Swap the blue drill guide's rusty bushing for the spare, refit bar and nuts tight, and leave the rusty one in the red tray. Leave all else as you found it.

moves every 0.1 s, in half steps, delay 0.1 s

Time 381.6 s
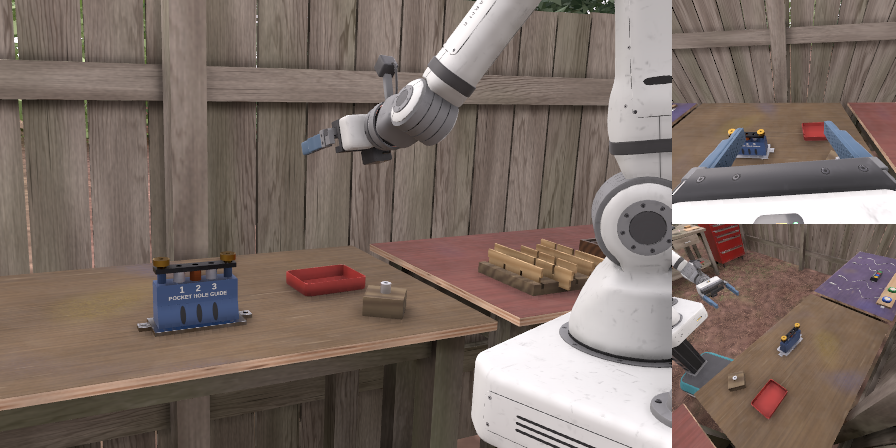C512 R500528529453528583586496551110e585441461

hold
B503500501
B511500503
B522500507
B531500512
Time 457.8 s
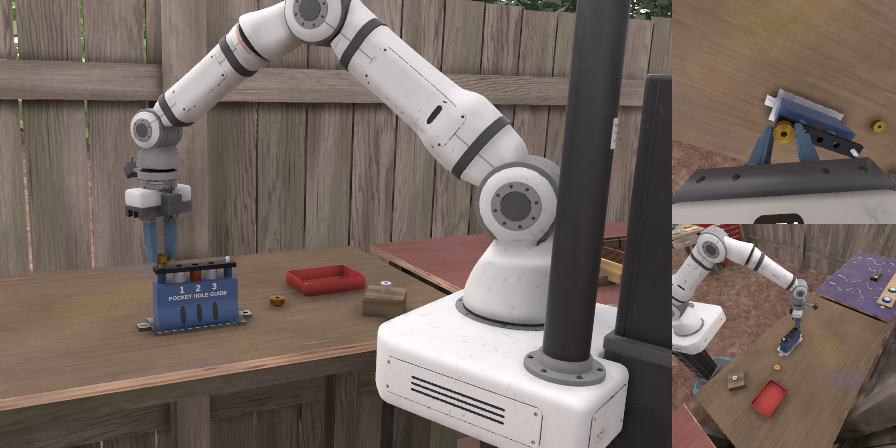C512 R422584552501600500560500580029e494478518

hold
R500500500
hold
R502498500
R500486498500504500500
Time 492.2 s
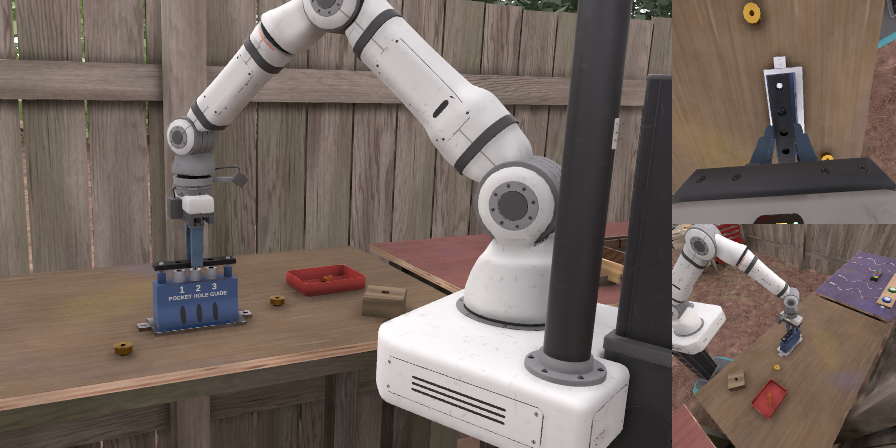C512 R436587558500600500543500410026e500473522

hold
hold
hold
hold
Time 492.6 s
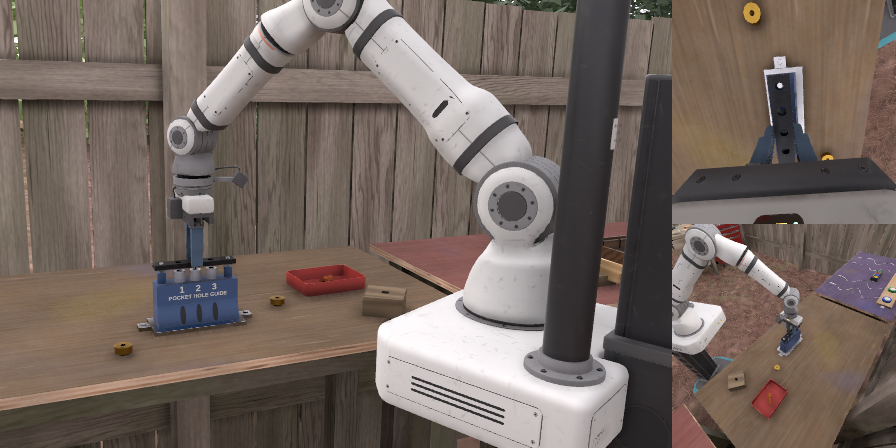C512 R436587558500600500543500410026e501473522

hold
R500504500
R500506500
hold
R498508498
hold
R500508496
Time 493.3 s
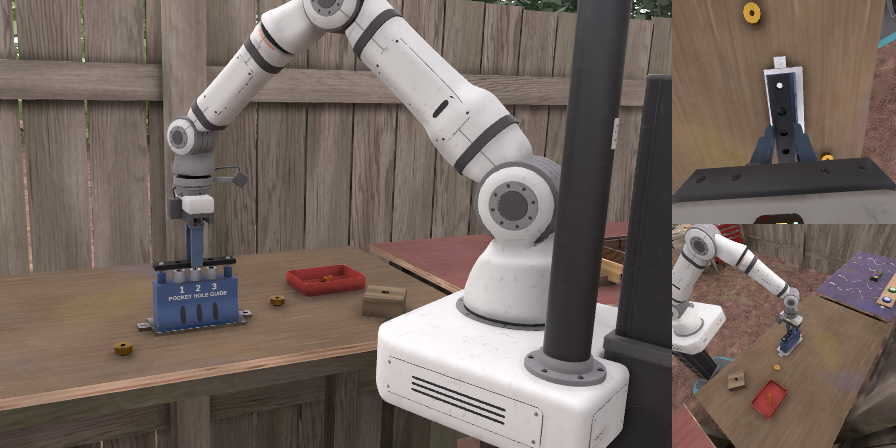C512 R436587558500600500543500410026e500473522

R502508496
R504508496
R504508498
R504508502
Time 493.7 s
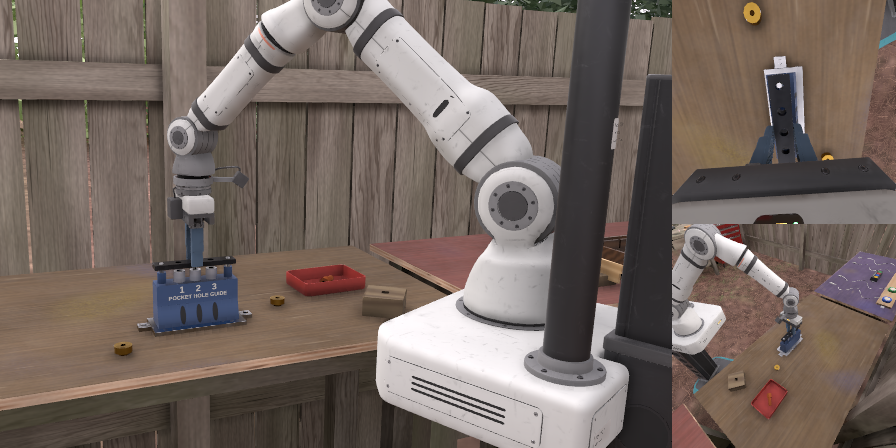C512 R436587558499600501543501410026e501473521

hold
R500508504
hold
R498498500
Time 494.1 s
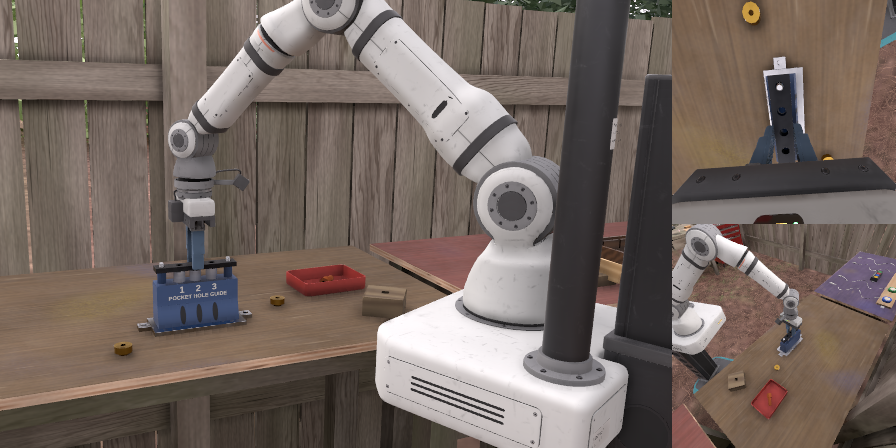C512 R436589558500600500543500410026e500474522

R498500498
hold
R502504498
R502506498
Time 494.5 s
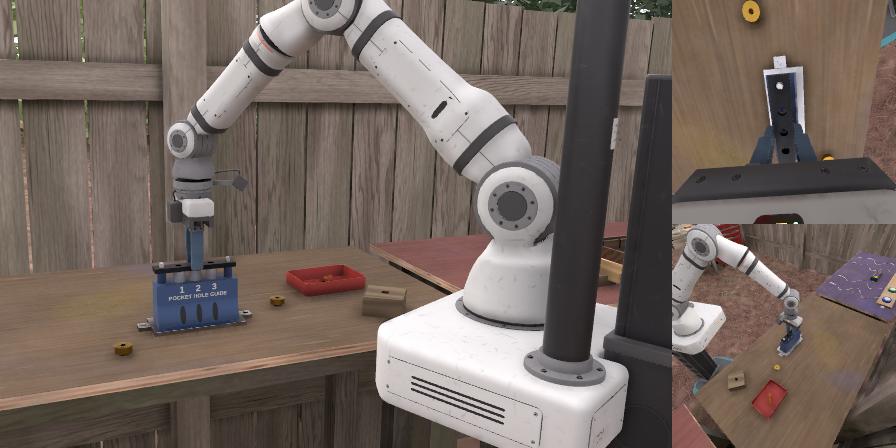C512 R436589558500600500543500410026e500474522

hold
hold
R500500500
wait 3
R500500500500500500518
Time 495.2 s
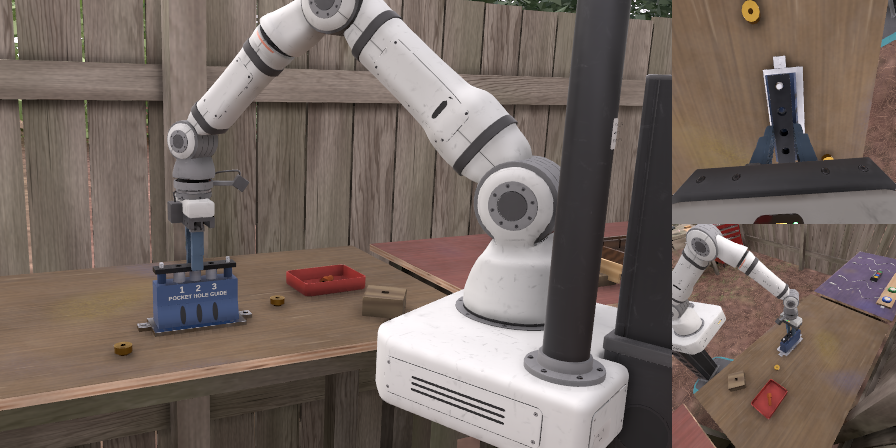C512 R436589558500600500543500410026e500474522

hold
hold
hold
hold
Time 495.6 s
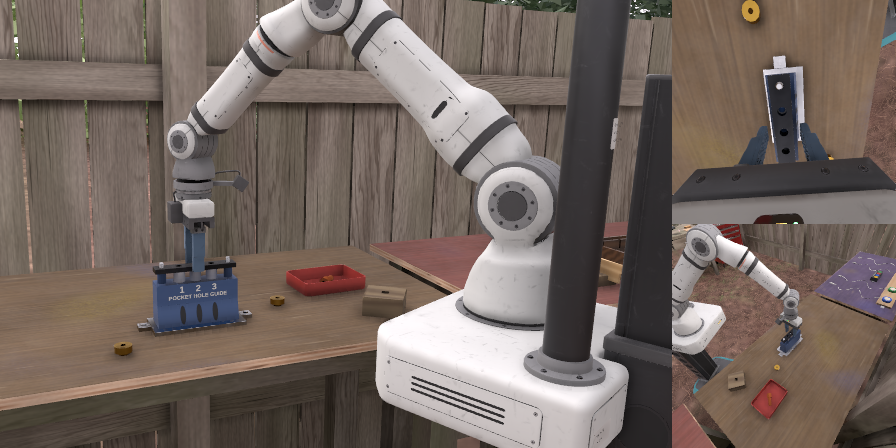C512 R436589558500600500543500410044e500474522

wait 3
R500484500500500500503
R500470498498498500500
R496460490500486500500
R490460480500472500500
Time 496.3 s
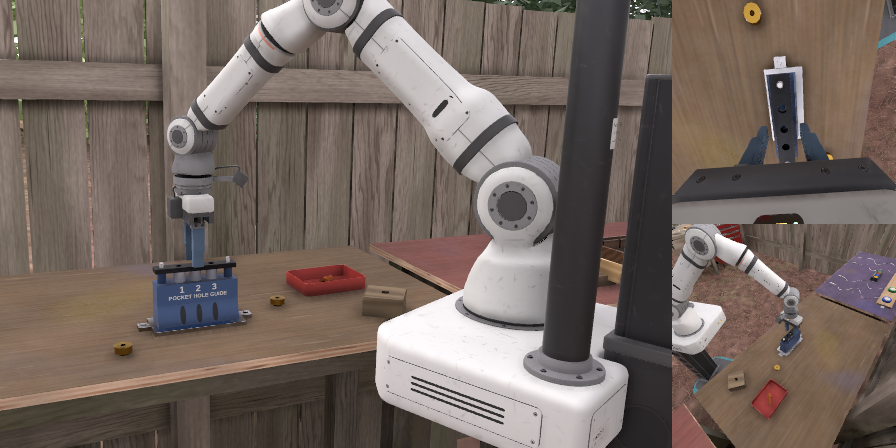C512 R436585558500600500545500411047e502471521

R482468468500464500500
R476480458500462500500
R474490454500460500500
R472496452500460500500
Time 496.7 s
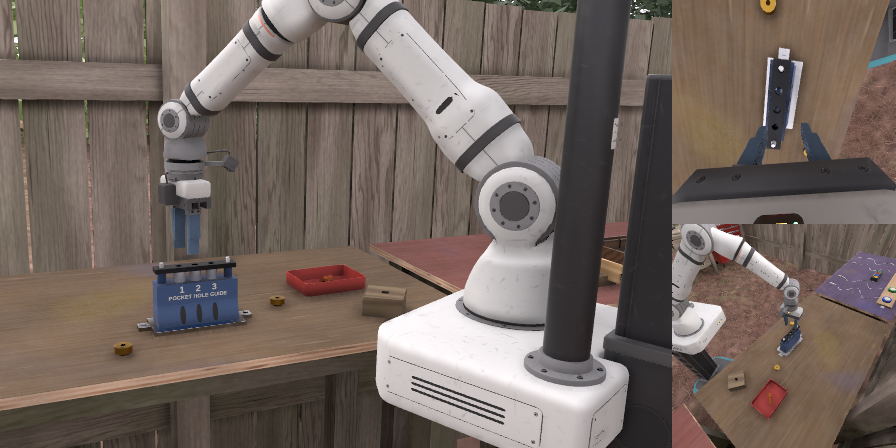C512 R432579551500600500567500425047e501470516

R474502452500460500500
R474506454500462500500
R474510454498462500500
R474514454498460500500
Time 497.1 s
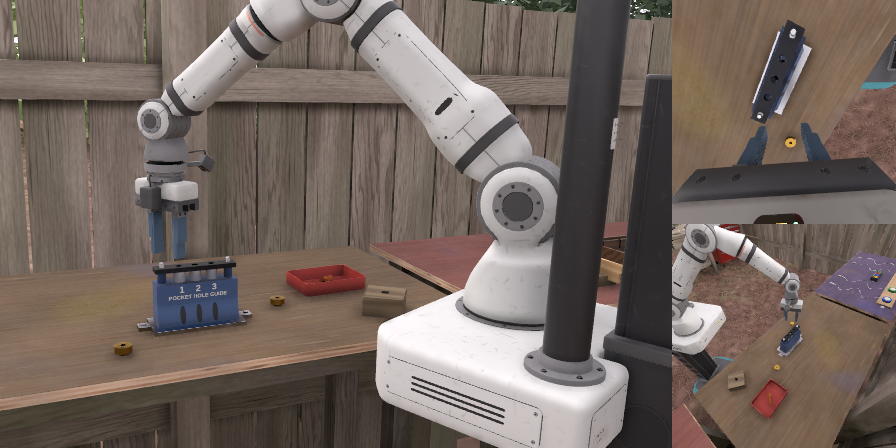C512 R426580541500600500585500448047e498471511

R474518456500460500500
R474520456500462502500
R476524458500462502500
R478528460500460500500
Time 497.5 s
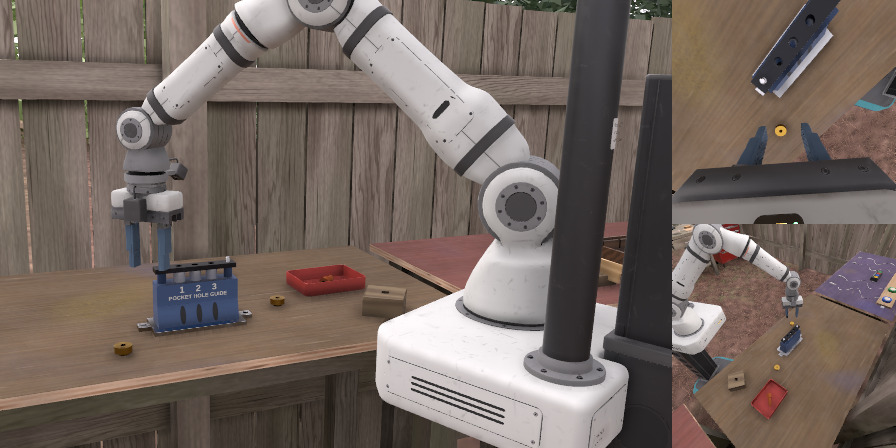C512 R420584531500600500597500475047e493474507

R480532462500460500500
R480536466498462500500
R484540470498462500500
R486544474500460502500
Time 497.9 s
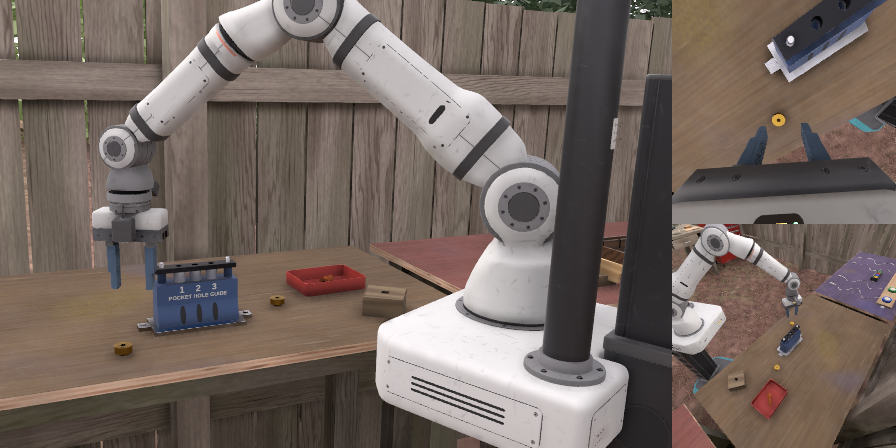C512 R416591523500600500600500504047e488479505

R490548480500460502500
R492548486500462500500
R496540494500470500500
R498528496500480500500
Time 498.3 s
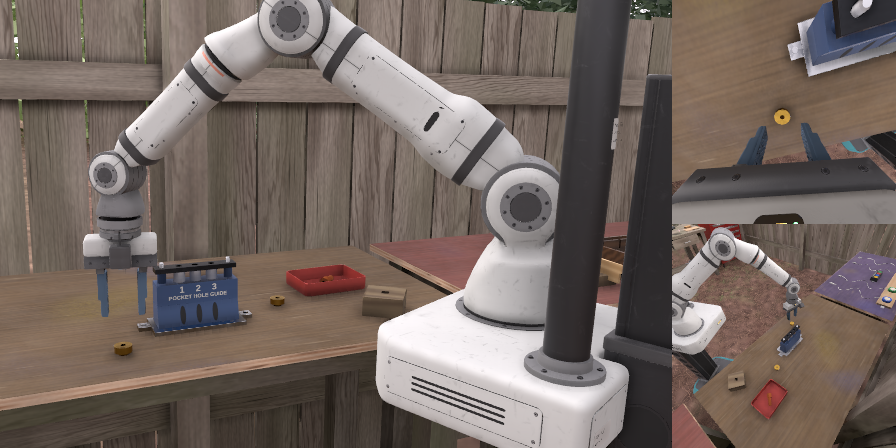C512 R414601519500600500595500532047e484485504

R500512498500490500500
R502504500
hold
hold
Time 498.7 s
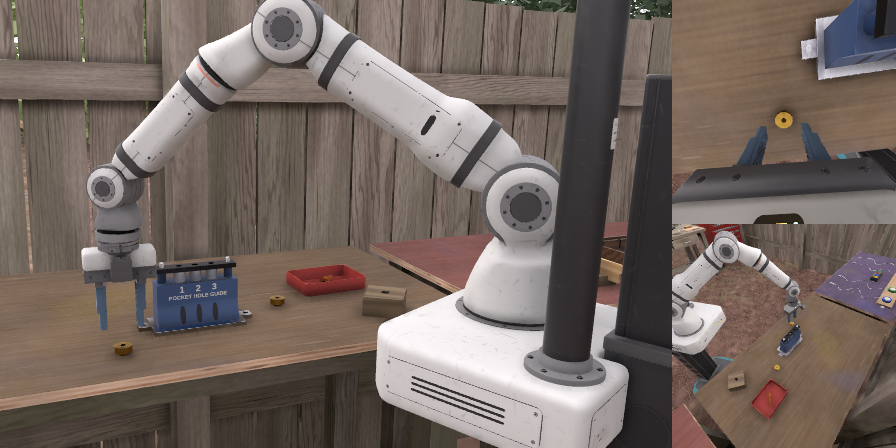C512 R414604519500600500592500538047e483486504

hold
R500500500
R500504500500496500497
R498512500500488500500
R498520500500480502500
